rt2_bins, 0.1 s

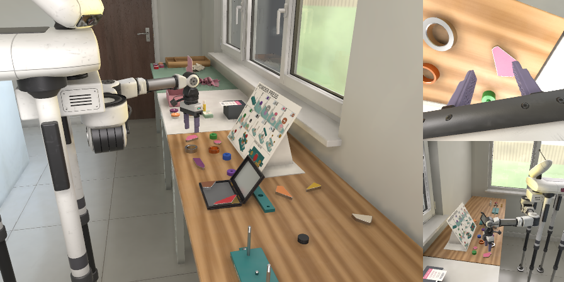R 631 437 66, 0 -2 -100, -36 93 -1, 61. Base. Camera 205 -1015 617, 31 87 -38, 94 -34 0

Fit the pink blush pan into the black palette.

0 129 133 128 128 128 128 113 128 128 128
